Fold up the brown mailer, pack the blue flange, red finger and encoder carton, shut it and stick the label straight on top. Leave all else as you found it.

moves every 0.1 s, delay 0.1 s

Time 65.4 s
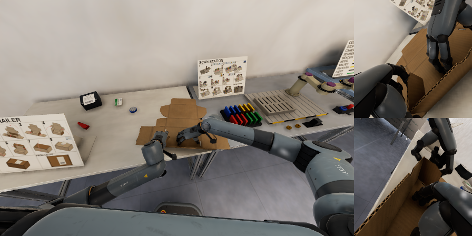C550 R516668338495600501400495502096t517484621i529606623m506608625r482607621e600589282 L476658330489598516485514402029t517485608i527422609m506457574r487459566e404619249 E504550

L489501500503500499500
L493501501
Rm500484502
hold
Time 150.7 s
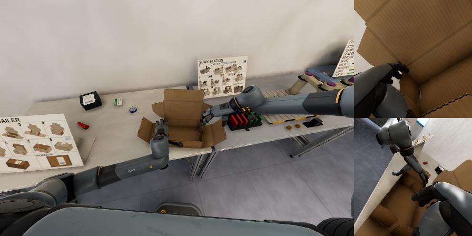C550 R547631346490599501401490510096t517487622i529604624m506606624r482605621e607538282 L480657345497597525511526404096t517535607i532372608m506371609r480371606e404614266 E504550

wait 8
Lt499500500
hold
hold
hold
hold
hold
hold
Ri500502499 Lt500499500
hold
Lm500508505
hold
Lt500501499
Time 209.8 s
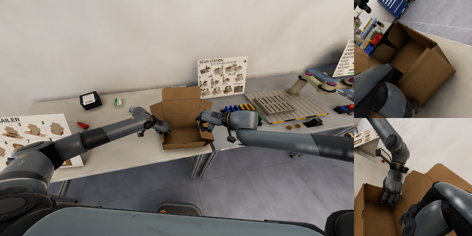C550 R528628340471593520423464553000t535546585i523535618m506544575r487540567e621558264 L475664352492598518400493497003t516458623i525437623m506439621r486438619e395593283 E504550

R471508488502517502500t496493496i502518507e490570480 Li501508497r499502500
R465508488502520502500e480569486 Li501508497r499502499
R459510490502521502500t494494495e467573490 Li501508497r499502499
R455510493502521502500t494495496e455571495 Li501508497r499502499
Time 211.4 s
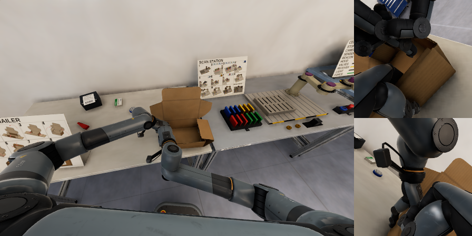C550 R481645335491591541481458589000t536543584i522535618m506544575r487540567e572623259 L475665352492598518400493497003t516458623i525437623m506439621r486438619e396593283 E504550

Li501509497r499502499
Li501509497r499501500
Li501508497r499501500
Rt495495495 Li501508497r499501500
R500501501 Li501508498r499502499
R500502501t496496496 Li501508498r499502499
R500503502501500501500 Li501509498r499501500
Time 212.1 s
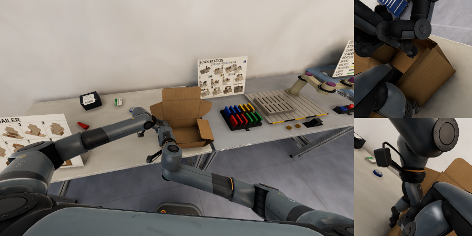C550 R481645336491591541480458588000t536543584i522535618m506544575r487540567e572623259 L475664352492598518400493497003t516458623i525437623m506439621r486439619e396593283 E504550

R500504502502500501500t496495495 Li501509497r499501500
R501505502502500500500 Li501509497r499501500
R501505502t495496496 Li501509497r499502499
R500505501t497497498 Li501508497r499502499
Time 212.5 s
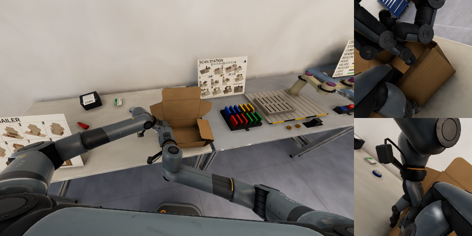C550 R481646336491589544481455587000t533540581i523545623m506544575r487540567e572623259 L475664352492598518400493497003t516458623i525437623m506439621r486438619e396593283 E504550

R500505501t498499498i500504501 Li501508497r499501500
R500504501t498500498i500502501 Li501508497r499501500
R500504501t497500498 Li501509497r499501500
R500504501t497501499i500501500 Li501509497r499502500
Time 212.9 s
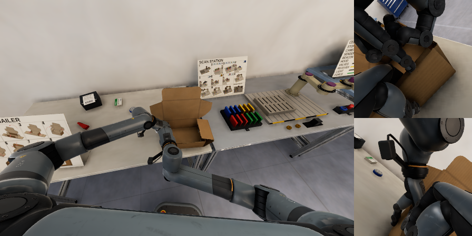C550 R481648336490589544481455587000t530541581i524549624m506544575r487540567e572623259 L475664352492598518400493497003t516458623i525437623m506439621r486438619e396593283 E504550

R500505501500500500500i500499500 Li501509497r499502500
R500506501t498502499 Li501509497r499502499
R501506501t498502499 Li501509497r499502499
Rt497502499 Li501509497r499502499
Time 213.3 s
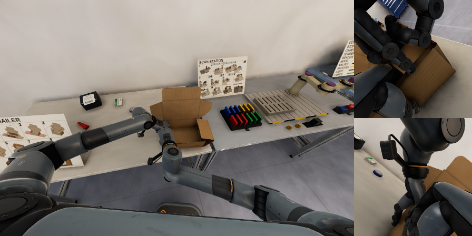C550 R480648336490589544481454587000t527542581i524550625m506544575r487540567e572623258 L475664352492598518400493497003t516458623i525437623m506439621r486439619e396593284 E504550

Ri500497499 Li501509497r499501500
Li501509497r499501500
Rt499501500i500495498 Li501509497r499501500
Li501508497r499502499
R501504502 Li501508497r499502499
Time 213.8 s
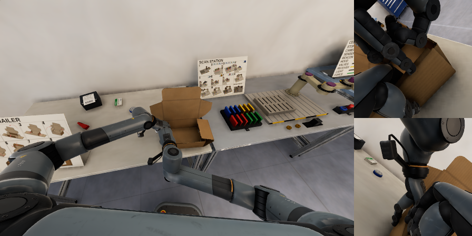C550 R480648336490589545481454587000t524544581i524550625m506544575r487540567e572623258 L475664352492598518400493497003t516458623i525437623m506439621r486438620e396593284 E504550

R501503501i499493497 Li501509497r499502499
R501500501 Li501509498r499501500
R502497500i499492497 Li501509498r499501500
R502496499498501499500i500497499 Li501509497r499501500
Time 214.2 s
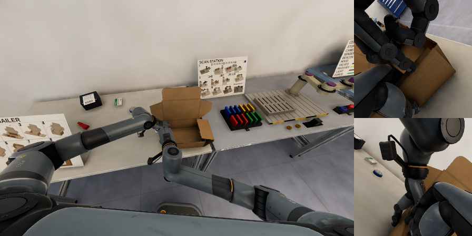C550 R481648336490589544481455587000t524544581i523547623m506544575r487540567e572623258 L476664352492598518400493497003t516458623i525437623m506439621r486438619e396593283 E504550

R502497497496501499500i500498499 Li501509497r499502499
R502498496495502499500i500501500 Li501509497r499502499
R502499496496502499500i500502501 Li501508497r499501500
R501499496497501500500 Li501508497r499501500
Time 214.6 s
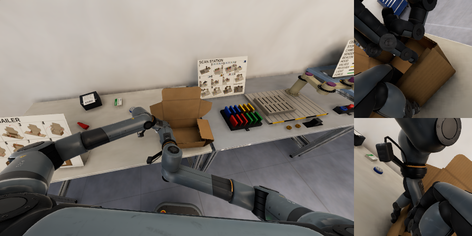C550 R482647334492592539482460590000t524544581i523544622m506544575r487540567e572624258 L475664352492598518400493497003t516458623i525437623m506439621r486439619e396593283 E504550

R501500498497501500500i500502501 Li501509497r499501500
Li501509497r499502499
Ri500499500 Li501509497r499502499
Ri500499500 Li501509497r499501500
Li501509497r499501500
Ri500499500 Li501509497r499501500
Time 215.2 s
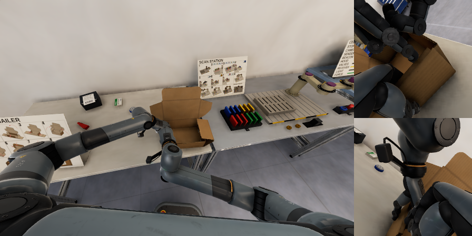C550 R482647333493593537483463591000t524544581i524548624m506544575r487540567e571624257 L475664352492598518400493497003t516458623i525437623m506439621r486438619e396593283 E504550

R500501500 Li501509497r499502499
R500502500 Li501509497r499502499
R501503501 Li501509497r499501500
R501504501 Li501509497r499501500
R500504501e501499502 Li501509497r499501500
R500505500500500499500e501499503 Li501509497r499502500
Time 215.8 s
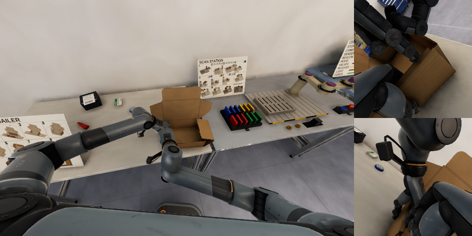C550 R482647333493593537483463591000t524544581i524547624m506544575r487540567e571624257 L475664352492598518400493497003t516458623i525437623m506439621r486438619e396593283 E504550

R500506501 Li501509497r499502500
R501508501 Li501509497r499502499
R501509501 Li501509497r499502499
R501510501 Li501509497r499502499
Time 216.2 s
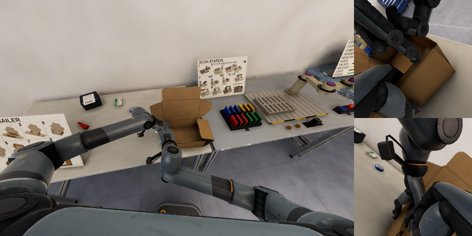C550 R482648333493592538483462591000t524544581i524548624m506544575r487540567e571624258 L475664352492598518400493497003t516458623i525437623m506439621r486439620e395593284 E504550

R501511501 Li501509497r499501500
Li501509497r499501500
R501511502 Li501509497r499502499
Ri500498499 Li501509497r499502499
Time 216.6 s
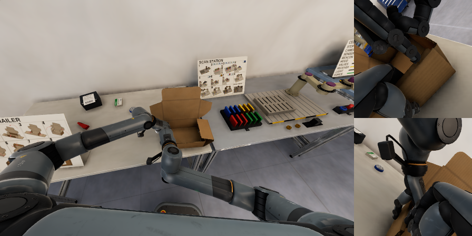C550 R482648333492592538483461591000t524544581i524548624m506544575r487540567e571624258 L475664352492598518400493497003t516458623i525437623m506439621r486438620e395593284 E504550

Li501509497r499502499
Li501509497r499501500
Ri500499500 Lt505479491i501507498m500510497r499501500
L499505500498500500500t504482493i501505499m500508498r499500500
L499506500t503484494i501504499m500507499r499500500
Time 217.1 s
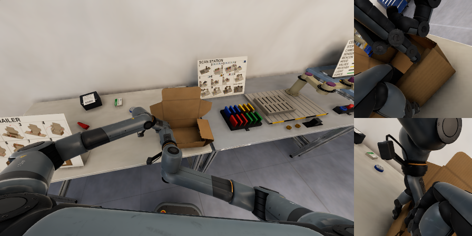C550 R482648333492592538483461591000t524544581i524548624m506544575r487540567e571624258 L475664352492598518400493497004t516458623i525437623m506438621r486438620e396593284 E504550

Ri500497499 L499506500497499500500t503486495i501504499m500506499r499500500
L499506500497498500500t503487495i501503499r499500500
L499507500497498500500i501502499m500505499r499499500
Ri500496498 L499507500497499500500i501502499r499499500
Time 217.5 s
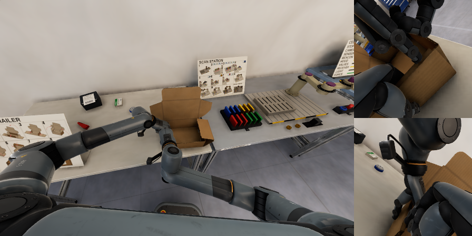C550 R482648333492592538483461591000t524544581i524548624m506544575r487540567e571624258 L475664352493598516400493495004t516458623i525436623m506438622r486437620e396593284 E504550

L499507500497499500500t503488496i501502500r499500500
L499507500496499500500i501502500r500500501
Ri500498499 L499507500496498501500t502489496i501502500
Ri500499500 L499508500497498501500i501502500
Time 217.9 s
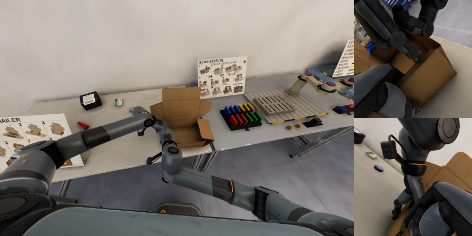C550 R482648334492592538483461591000t524544581i524549624m506544575r487540567e571624258 L475665352493599513400494494005t516458623i525436624m506437622r486436620e396593285 E504550

Li501501500m500505499r500502500
Ri500497499 L499508500498499500500i501501500
R500511502i499494497
Ri499493497
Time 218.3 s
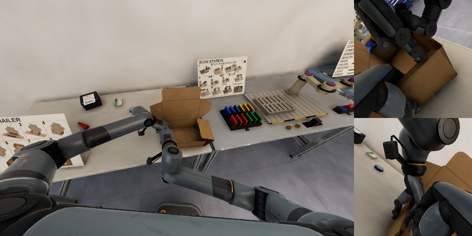C550 R482648334493592538483461591000t524544581i524549624m506544575r487540567e571624258 L475665352493599511401493492005t516458623i525436624m506437622r486437621e397593285 E504550

hold
Ri499492497
Ri499493497
Ri499493497
R501512501
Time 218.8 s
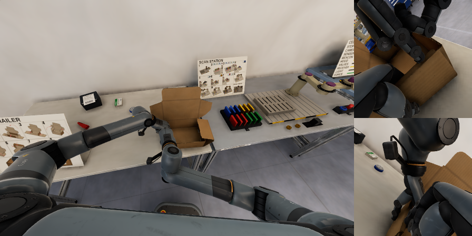C550 R482648334493592538483461591000t524544581i524548624m506544575r487540567e571624258 L475665352493599511401493492005t516458623i525436624m506437623r486437621e397593285 E504550

R501513501i499492497 Lt503489496i501501499r500503499
R501514501i499493497
hold
Ri499493497
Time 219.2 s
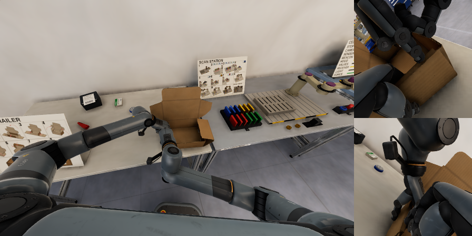C550 R482648334492592539483461590000t524544581i524548624m506544575r487540567e571624258 L475665352493599511401493492005t516458623i525435623m506437623r486437621e397593285 E504550

hold
Ri499492497
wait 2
Lt503490496i501501500
Ri499493497 Lt503491497i501500501m500505499r500502499
Lt503492497i501500500m500504499
Ri499494498 Li501500500
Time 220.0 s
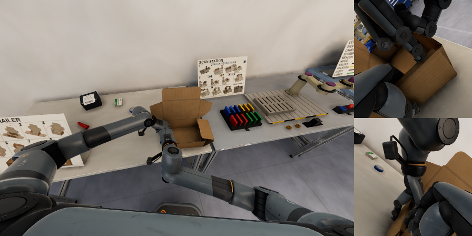C550 R482648334492592538483461590000t524543581i523547624m506544575r487540567e571624258 L475665352493599511401493492005t516458623i525435624m506437623r486437620e397593285 E504550

Ri499493497 Li501500500r500501500
Ri499494498 Li500502499
Ri499493497 L499507500
Lt503493498i500501500m500503499
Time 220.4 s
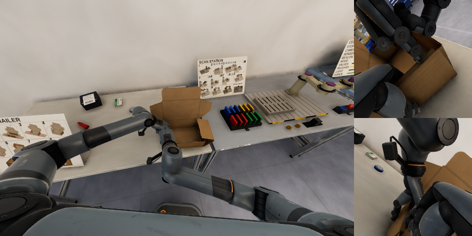C550 R482648334492592538483461590000t524544581i523547624m506544575r487540567e571624258 L475665352492599511401493492005t516458623i525436623m506437623r486437620e397593285 E504550

hold
Ri500494498
Lt502493498
hold
Ri499493497
hold
Lt501495498
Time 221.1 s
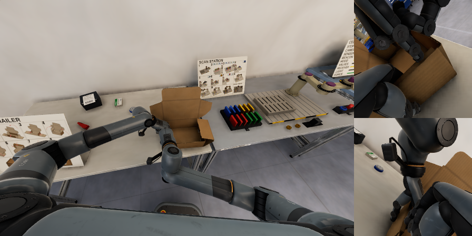C550 R482648334492592539483461590000t524544581i523547624m506544575r487540567e571624258 L475666352492599511401493492006t517458623i525435624m506437622r486437620e397593285 E504550

Lt500498499m500501500r500501500
Lt500501500i500499500m500499500r500499500
Lt500501500i500498500r500498500
Lt500502500i500497500m500498500r500498500
Lm500498500r500498500
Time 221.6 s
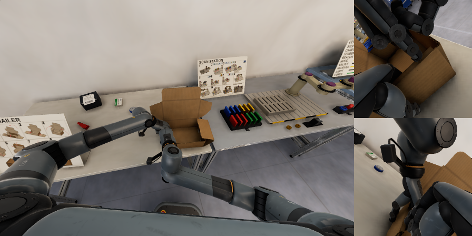C550 R482648334492592539483461590000t524544581i523547624m506544575r487540567e571624258 L475667352492599510401493492008t517460623i525435624m506435623r486436621e397594285 E504550

Lr500499500
Li500498500r500501500
L499501502r500502500
Li500498501
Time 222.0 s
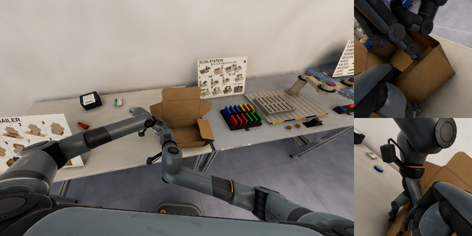C550 R482648334492592539483461590000t524544581i523547624m506544575r487540567e571624258 L475667351492599510401493492011t517461623i525433623m506433623r486434621e397594285 E504550

L500500502r500502500
Lm500501500
Lm500503500
Lm500504500r500502499
L499500501m500504499
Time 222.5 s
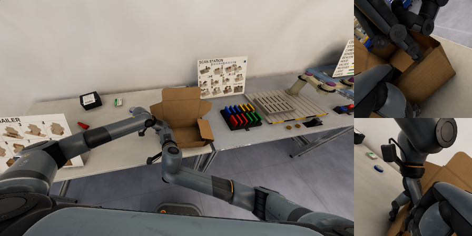C550 R482648334492592538483461590000t524544581i523547624m506544575r487540567e571624258 L475666352492599510401493492011t517461623i525432624m506435623r486436621e397594285 E504550

Li500501499m500504499
R501514500 Li500502499
Li500503500m500504499
Li500503500m500504499
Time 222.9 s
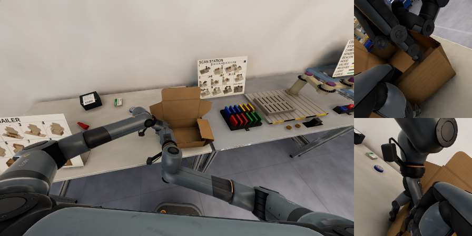C550 R482648333492592539483461590000t524544581i523547624m506544575r487540567e571624258 L475666351492599510401493492010t517461623i525433623m506436623r486436620e397593285 E504550

Lt500502500i500502500m500503499r500499500
Lt500514500i501494500m500495500r499494500
Lt500517501i501492501m500490501r499491501
Lm500489501r499492501
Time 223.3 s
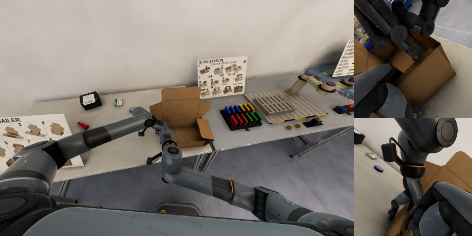C550 R482648333492592539483461590000t524544581i523547624m506544575r487540567e571624258 L475666352492599510401493492019t517469623i525432624m506434623r486433620e397593285 E504550

Lt500507500m500494501
Lm500499501
hold
Lt500501500m500501500
hold
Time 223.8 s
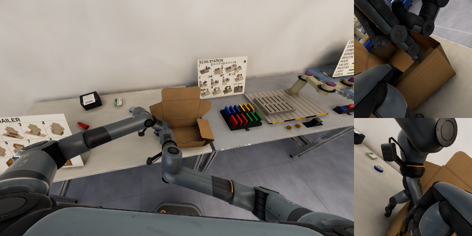C550 R482648334492592539483461590000t524544581i523547624m506544575r487540567e571624258 L475666351492599510401493492035t516479623i526427625m506427625r485427621e397593285 E504550

L500500501
L500499501
L500499502
L500499502
Ri499492497
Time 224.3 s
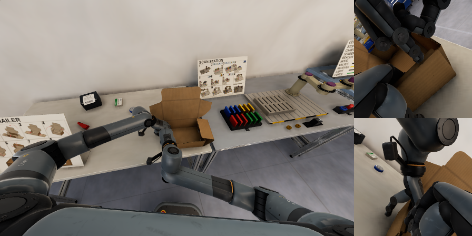C550 R482648334492592539483461590000t524544581i523547624m506544575r487540567e571624258 L475665352492599510401493492035t516479623i526427625m506427625r485427621e397593285 E504550

L499500501
L499500501
Ri499493497
Ri499494498
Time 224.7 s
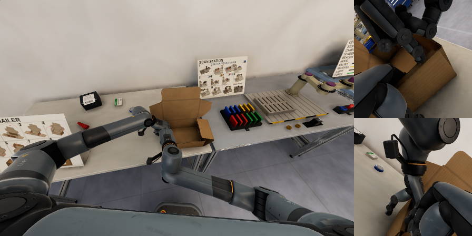C550 R482648333492592538483461590000t524543581i523547624m506544575r487540567e571624258 L475665351492599510401493492035t516479623i526427625m506427625r485427621e396593285 E504550

Ri499493497 L500501502
Ri500494498
Ri499493497
hold
Ri500494498
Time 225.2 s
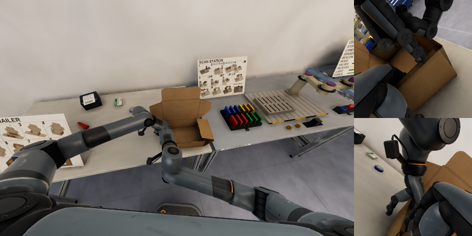C550 R482648333492592538483461590000t524543581i523547624m506544575r487540567e571624258 L475665352492599510401493492035t516479623i526427625m506427625r485427621e397593285 E504550

Ri499494497 L500501502
Ri500494498 L500501503
hold
R501514501
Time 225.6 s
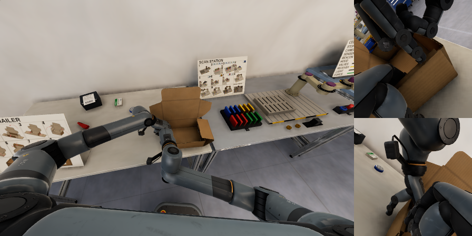C550 R482648333492592538483461590000t524544581i523547624m506544575r487540567e571624258 L475665352492599510401493492035t516479623i526427625m506427625r485427621e397593285 E504550

Ri499493497
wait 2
R502514501
hold
R502515502
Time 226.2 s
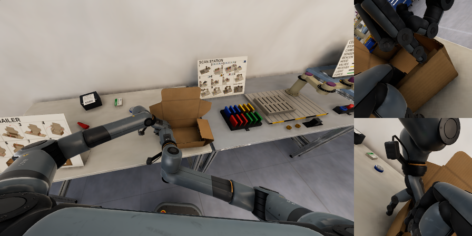C550 R482648333492592538483461590000t524544581i523547624m506544575r487540567e571624258 L475665352492599510401493492035t516479623i526427625m506427625r485427621e397593285 E504550

R503515502
R503516501
R502516501i500494498
R502516500
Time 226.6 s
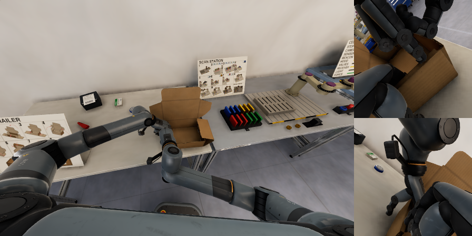C550 R482648334492592539483461590000t524544581i523546624m506544575r487540567e572624258 L475665352492599510401493492035t516479623i526427625m506427625r485427621e397593285 E504550

R501516500
R501516500i500495498
hold
R502516501i500495498
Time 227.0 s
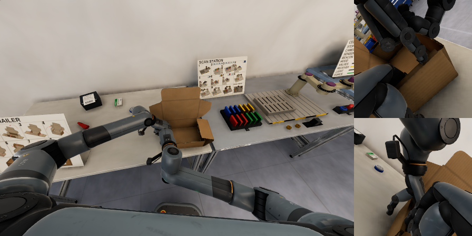C550 R482648333492592539483460590000t524543581i524547624m506544575r487540567e571624258 L475665352492599510401493492035t516479623i526427625m506427625r485427621e397593285 E504550

R503516502i500495498
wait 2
R503515502
Ri500496499
hold
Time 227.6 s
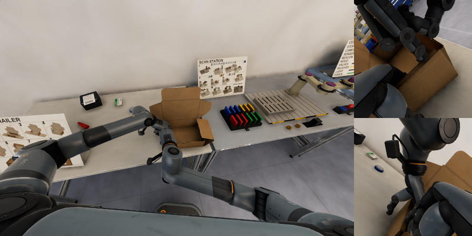C550 R482648333492592539483461590000t524543581i523547624m506544575r487540567e572624258 L475665352492599510401493492035t516479623i526427625m506427625r485427621e397593285 E504550

Ri500495498
hold
R502516502i499494497
hold
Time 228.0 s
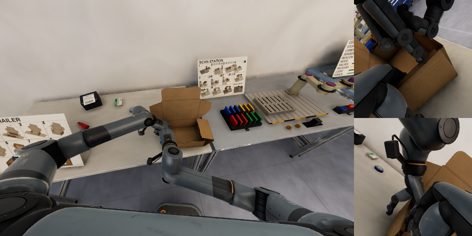C550 R482648333492592539483460590000t524544581i524548624m506544575r487540567e572624258 L475665352492599510401493492035t516479623i526427625m506427625r485427621e397593285 E504550

R501517501i499493497
R500517501i500496499
R500517501
R500517501i499493497
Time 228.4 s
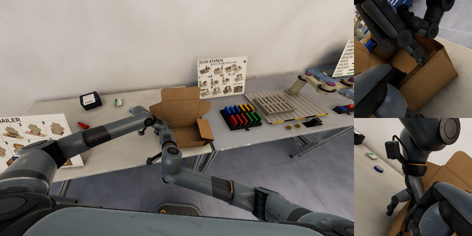C550 R481648334492592539483460590000t524544581i524547624m506544575r487540567e571624258 L475665352492599510401493492035t516479623i526427625m506427625r485427621e397593285 E504550

hold
R503517502
R504517501
R504517501
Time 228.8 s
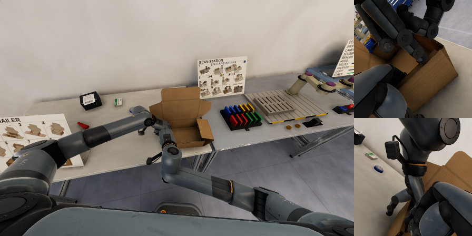C550 R482648334492592539483460590000t524544581i523547624m506544575r487540567e571624258 L475665352492599510401493492035t516479623i526427625m506427625r485427621e397593285 E504550

R503517501
R501517501
R500517501
R500517501i499493497
hold
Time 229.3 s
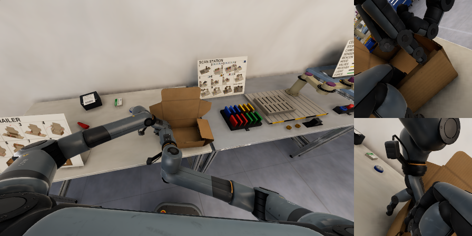C550 R481648334492592539483460590000t524544581i523547624m506544575r487540567e571624258 L475665352492599510401493492035t516479623i526427625m506427625r485427621e397593285 E504550

Ri499493497
R503517501
hold
R503517501
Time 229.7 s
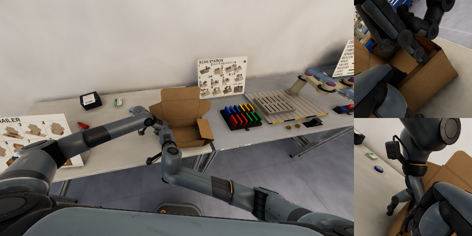C550 R481648334492592539483460590000t524544581i523547624m506544575r487540567e571624258 L475665352492599510401493492035t516479623i526427625m506427625r485427621e397593285 E504550

R503517501
hold
hold
hold
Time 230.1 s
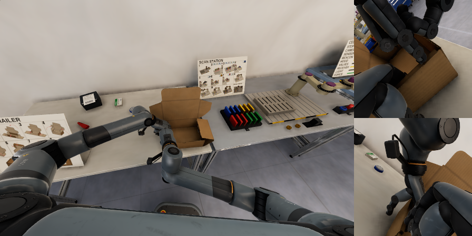C550 R482648334492592539483460590000t524544581i523547624m506544575r487540567e572624257 L475665352492599510401493492035t516479623i526427625m506427625r485427621e397593285 E504550

R502517501
R501517501
R500517501
R499517501
hold
R502517501
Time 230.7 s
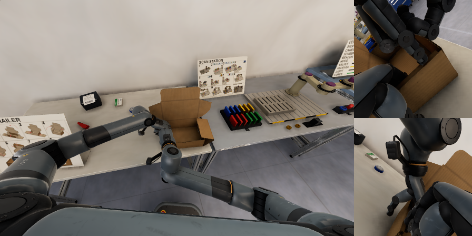C550 R481648334492592539483460590000t524544581i523547624m506544575r487540567e571624258 L475665352492599510401493492035t516479623i526427625m506427625r485427621e397593285 E504550

R504517501
R504517501
R504517501
R503517501
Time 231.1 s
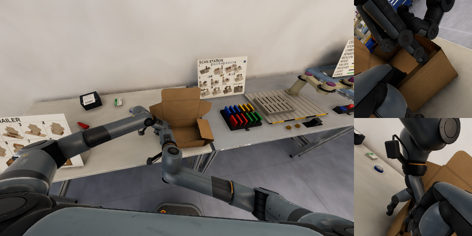C550 R482648334492592539483460590000t524544581i523547624m506544575r487540567e571624257 L475665352492599510401493492035t516479623i526427625m506427625r485427621e397593285 E504550

R501516501
R500516501
R499517501
hold
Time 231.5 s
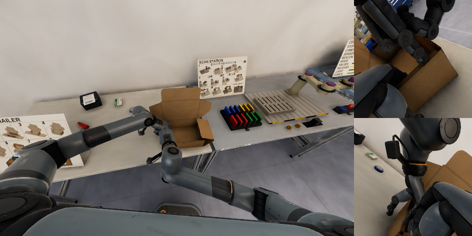C550 R481648334492592539483460590000t524544581i523547624m506544575r487540567e571624257 L475665352492599510401493492035t516479623i526427625m506427625r485427621e397593285 E504550

R502517500
R503517501
R503517501
R503516501
